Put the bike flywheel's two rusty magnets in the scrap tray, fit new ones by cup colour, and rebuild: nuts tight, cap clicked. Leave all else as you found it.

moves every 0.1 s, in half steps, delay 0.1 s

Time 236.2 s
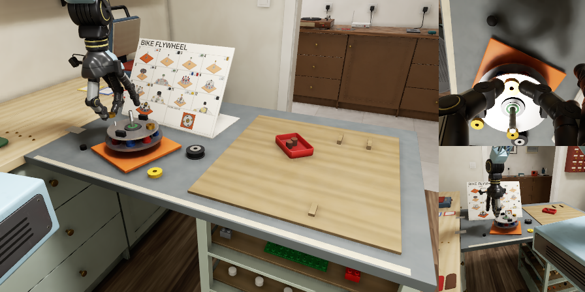C529 R415589472499600500538500593019t500477675i530595677m500520677r470596676e406434394

R516498497
hold
hold
hold
hold
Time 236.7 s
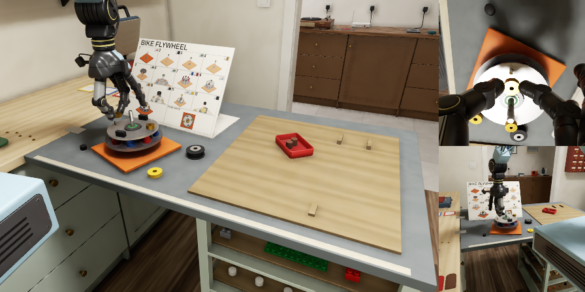C529 R418589471500600500538500593019t500477675i530595677m500520677r470596676e408434394

R497502503
R494504502
R493506501
R493506501
R491504502
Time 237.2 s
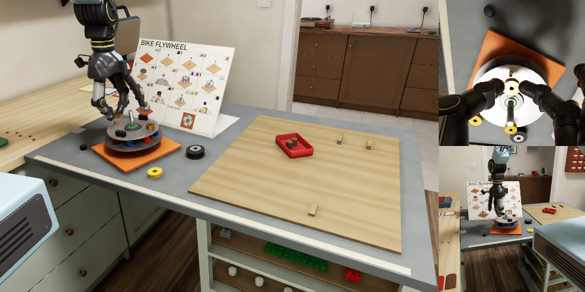C529 R417589472500600500538500593019t500477675i530595677m500520677r470596676e408434395

R491504502
R491506502
R493506501
R496506501
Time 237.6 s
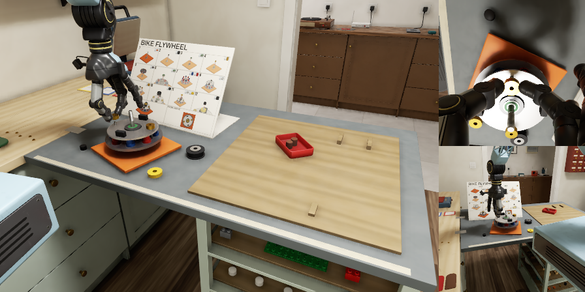C529 R416591472500600500538500593019t500477675i530595677m500520677r470596676e407435396

R499508498
R500510500
R500508500
R500508500
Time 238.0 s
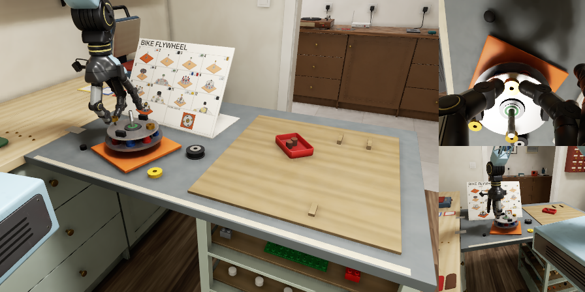C529 R415592472500600500538500593019t500477675i530595677m500520677r470596676e406436397

R500508500
R500508500
R500508500
R500498500
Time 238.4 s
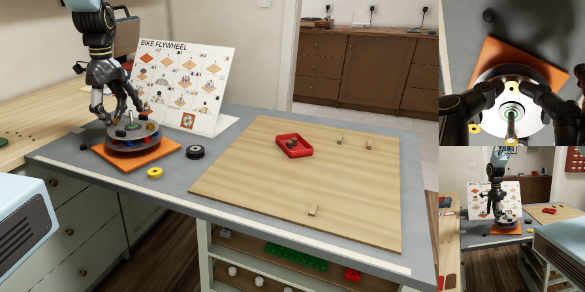C529 R415594472500600500538500593019t500477675i530595677m500520677r470596676e406437398

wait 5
Rt500506498m500491497
Rt500502499m500497499
Rt500499500m500501500
hold
R499498498500498500500t500499500m500501500
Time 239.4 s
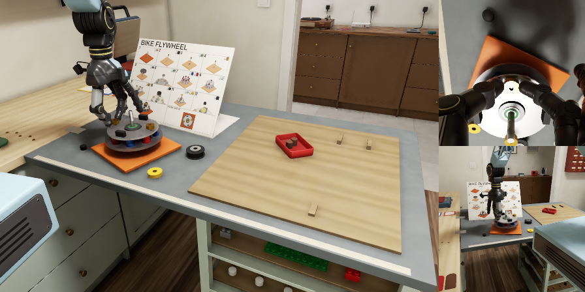C529 R415594472500600500538500593021t500476675i530594677m500520677r470596676e407437398

R499500498t500499500m500501500
Rt500497500m500502500
R500500500t500495500i500509496m500506500r500508496
Rt500495500i500517491r500517490
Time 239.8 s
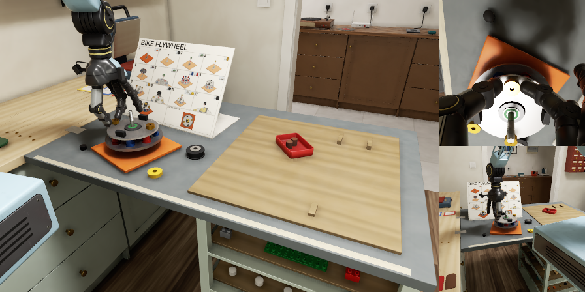C529 R415594472500600500537500593024t500475675i530595677m500522677r470596676e407437397

R500488500i500518489r500521487
R500474500i500515490r500519487
R502474499i500513490m500501501r500513490
Ri500512491r500508493
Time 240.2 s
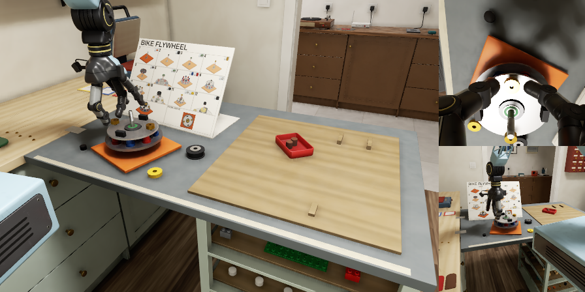C529 R415591472500600500537500593034t500470675i530612667m500528677r470616664e406435396

Rt500499500r500505496
hold
hold
Rt500493503m500506502
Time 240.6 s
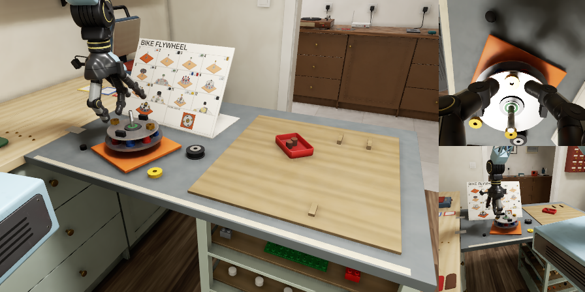C529 R415590472500600500537500593035t500470675i530624658m500528678r470625657e406435395

Rt500475507i500500499m500524505
Rt500457505m500543503
Rt500446498i500501499m500548499
Rt500457495m500541495
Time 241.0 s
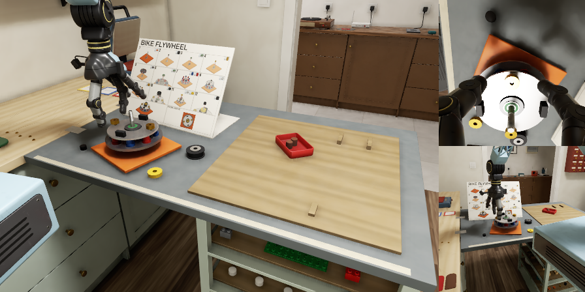C529 R415590472500600500537500593092t500443682i530623657m500558683r470624657e406435395

Rt500474494
Rt500488496
hold
Rt500498499m500500499
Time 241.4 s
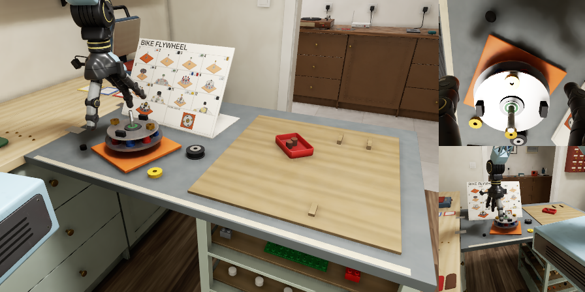C529 R415590472500600500537500593152t500409677i530625657m500589678r470624657e406435395

R500498500t500503499m500496499
R500494500t500507500m500493500
R500492500t500510500m500491500
R500490500t500510499m500490500
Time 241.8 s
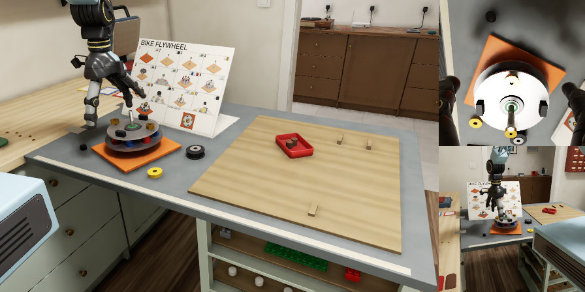C529 R415589472500600500537500593147t500413677i530625657m500584678r470624657e406434395

R502490499t500509499m500489500
R503490497t500507500m500489500
R506490498t500506500m500489500
R510492497t500506500m500489500
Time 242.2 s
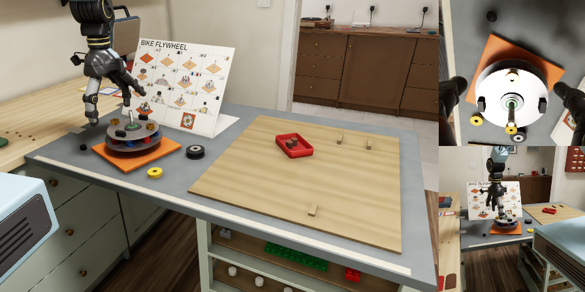C529 R415587472500600500537500593124t500424676i530625657m500571678r470624657e407433394

R515494496t500507500m500489500
R515496496t500508500m500488500
R516498494503500500500t500508500m500488500
R518498493t500509500m500488500
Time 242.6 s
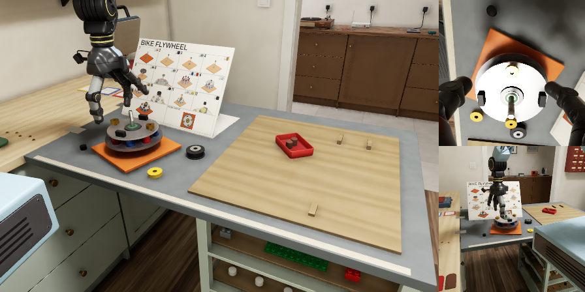C529 R418586471500600500537500593103t500431676i530625657m500557678r470624657e408432393

R520498493t500509499m500489496
R520500493t500509500m500489491
R520500493502502499500t500509499m500489486
R522500492t500510500m500489486
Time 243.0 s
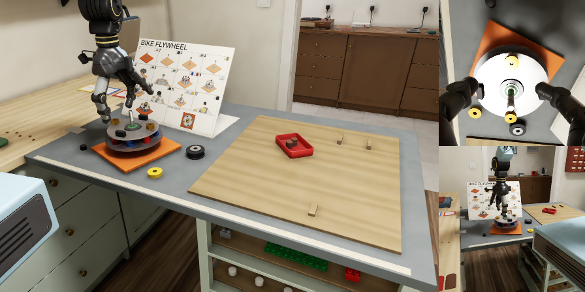C529 R423586470500600501537499593079t500440676i530625657m500542672r470624657e410431391

R522500492t500510500m500490490
R520500493t500510496m500496495
R520500493t500511491m500497499
R519502492502500499500t500511486m500497500
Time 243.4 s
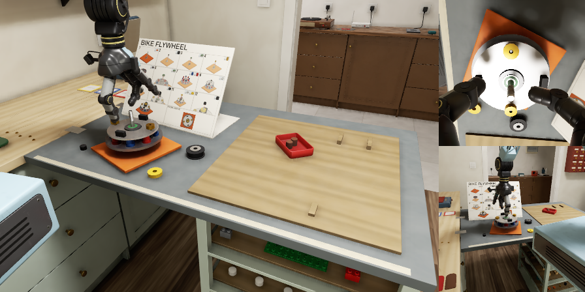C529 R427586468500600502538498593057t500452674i530625657m500532660r470624657e412431391

R520502493t500511485
R522502492t500510490
R522502492t500505498m500498499
R520502493502500499500t500497504i500496503m500495498r500498501
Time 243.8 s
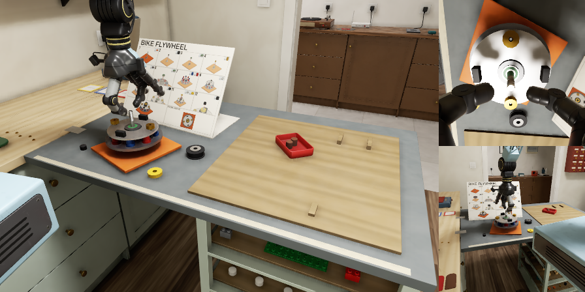C529 R432587467501600502538498593040t500466659i530625657m500529660r470624657e414430390

R520502493t500495502i500499500m500499500r500500499
R519502492t500500498i500501500r500501499
R522502492t500504497m500502501
R520504493503500500500
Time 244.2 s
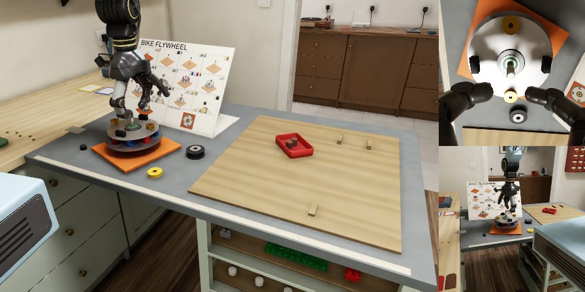C529 R436587465501600503538497593040t500464660i530624657m500527660r470625657e416430389

R520504493t500503499
R520504493
R518504493t500502499
R515506493
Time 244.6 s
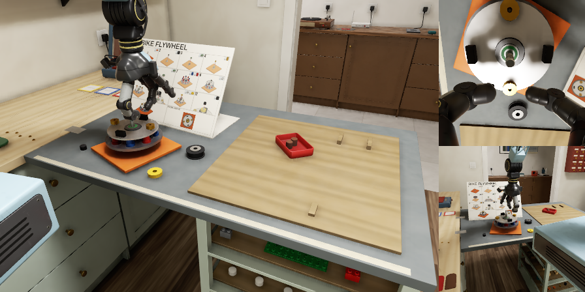C529 R441588464501600504538496592038t500467658i530625657m500528660r470625657e419430389

R513506494502500499500
R515506496t500501500
R513506497
R510508497
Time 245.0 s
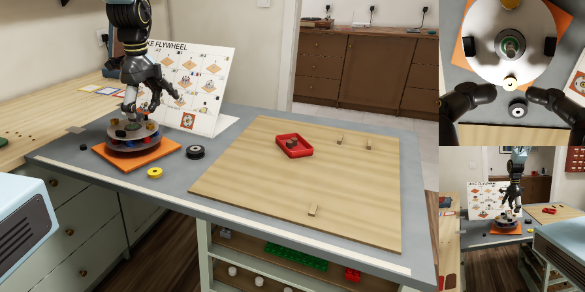C529 R444589462502600505538495592036t500469658i530625657m500528660r470625657e421430389

R506508498
R502508499
R500508500
R500508500
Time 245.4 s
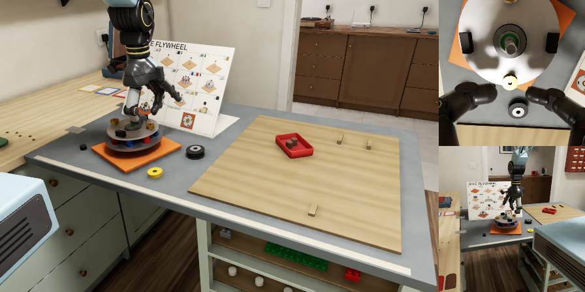C529 R445591462502600505538495592036t500469658i530625657m500528660r470625657e422431389

R500508500
R500506500
hold
hold
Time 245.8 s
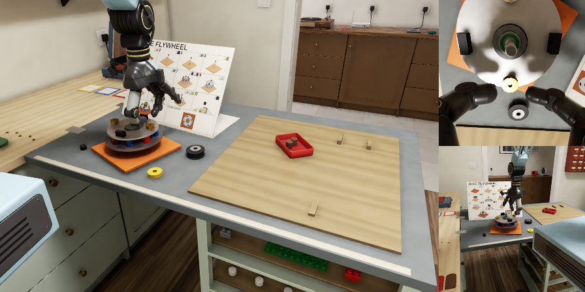C529 R445593462502600505538495592036t500469658i530625657m500528660r470625657e422432391

hold
R500504500
R500510500
R500512500
R500510500
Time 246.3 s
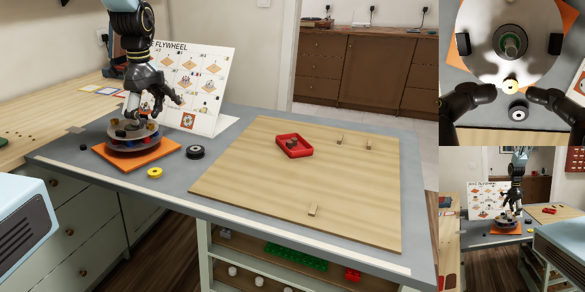C529 R445594462502600505538495592036t500469658i530625657m500528660r470625657e422433391

R500508500
R500510500
R500510500
R500510500
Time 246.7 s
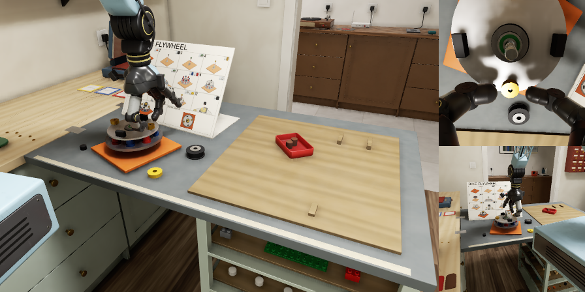C529 R445596462502600505538495592036t500469658i530625657m500528660r470625657e422434393

R500510500
R500510500
R500510500
R500510500
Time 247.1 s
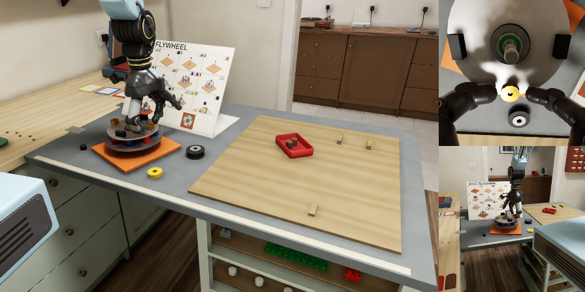C529 R445598462502600505538495592036t500469658i530625657m500528660r470625657e423435394

R500510500
R500510500
hold
R500498500
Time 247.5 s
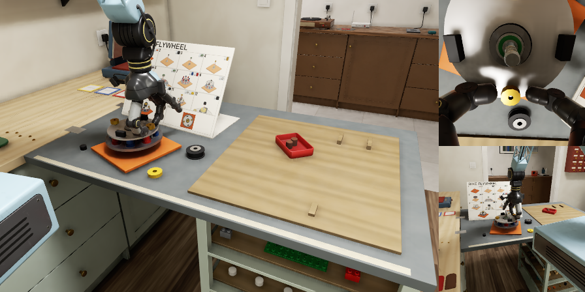C529 R445600462502600505538495593036t500469657i530625657m500528660r470625657e423436395

hold
hold
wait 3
R499498496
R496496495t500502500i500498502m500497499r500498502
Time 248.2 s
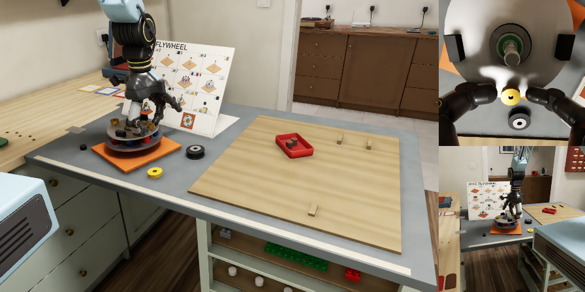C529 R445600462502600505538495592036t500469658i530625657m500528660r470625657e423436395

R484496503t500504499i500494505m500494498r500494505
R472498507t500506498i500493506m500491497r500493506
R471500503t500499500i500502499m500501501r500501499
R484500487t500500501m500503502
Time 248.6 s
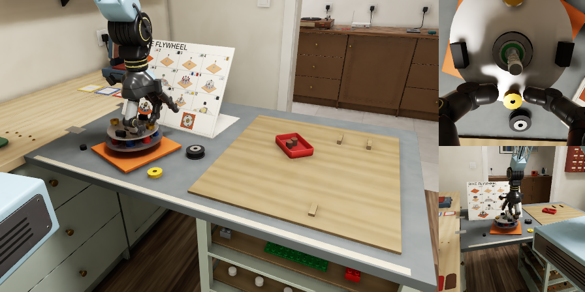C529 R441599463502600505538495593028t500472657i530620661m500523658r470620661e421436395

R523500462
R557500447
R562500484r500501499
R537502535m500495498r500501499
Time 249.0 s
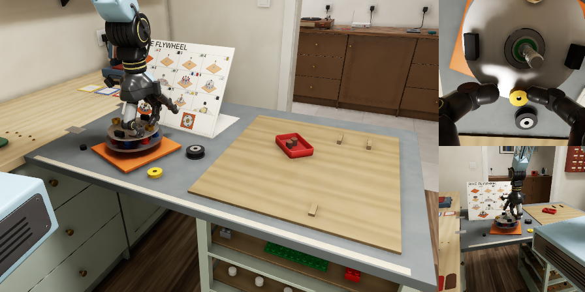C529 R445599457502600505537494593036t500472658i530624657m500530662r470624658e423433392

R482502569
R443500566
R440498519
R465500467t500505498
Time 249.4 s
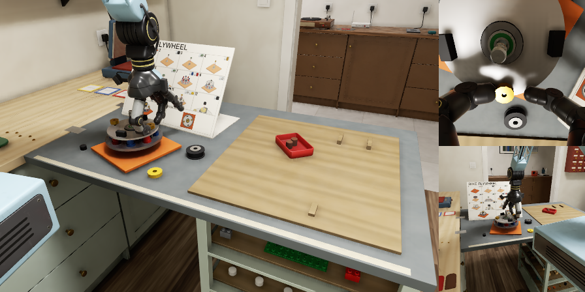C529 R444599466501600505538495593035t500467659i530624657m500526660r470625657e423437396

R516500429
R556496433
R561502483
R537502535
